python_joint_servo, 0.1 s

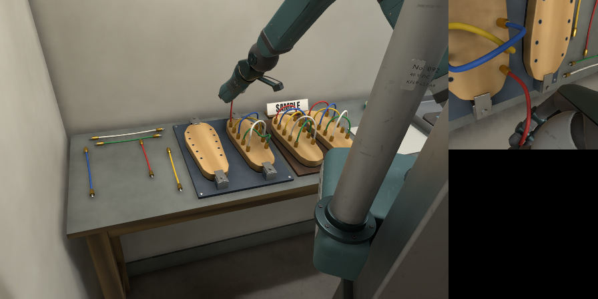R joints -52 42 104 -7 -105, 483 474 111, 85 14 -50, -45 67 -59, 0, tips 16 39 124, 21 53 124, 4 50 122. Torso joints 683. Base. Camera -436 279 612, 77 18 -61, 27 -96 6
arm.servo_j([-0.899, 0.732, 1.810, -0.118, -1.831])
arm.gripper.move(0.000)
arm.move_thumb(0.016, 0.039, 0.124)
arm.move_index(0.021, 0.053, 0.124)
arm.move_middle(0.004, 0.050, 0.122)
torso.move(0.683)
base.move(0.000, 0.000, 0.000)

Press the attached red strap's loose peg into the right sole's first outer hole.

arm.servo_j([-0.897, 0.718, 1.840, -0.160, -1.674])
arm.move_thumb(0.016, 0.040, 0.124)
arm.move_index(0.021, 0.050, 0.123)
